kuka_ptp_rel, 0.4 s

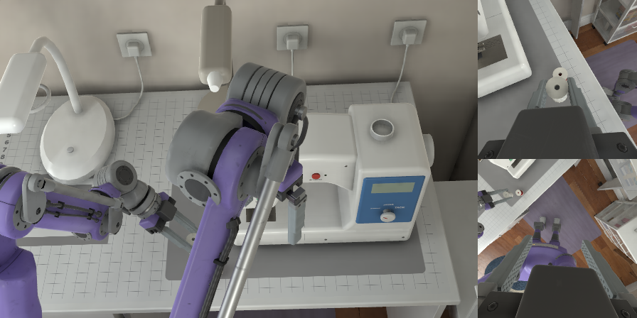R joints -16 6 38 -2 84 17, 340 -83 578, 0 0 -100, 0 -100 0, 80. L joints 25 19 146 45 85 -93, 384 195 107, 28 -60 -74, -90 -43 1, 31. Torso joints 307. Camera 18 -401 1314, 39 46 -80, 70 -71 -6

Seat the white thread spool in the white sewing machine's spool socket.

R: PTP_REL {A1 -0.08, A2 0.12, A3 -0.03, A4 -0.03, A5 0.02, A6 0.08}
L: PTP_REL {A1 -6.83, A2 -15.77, A3 -16.42, A4 -1.06, A5 -9.59, A6 9.95}
L: GRIP(0.2)
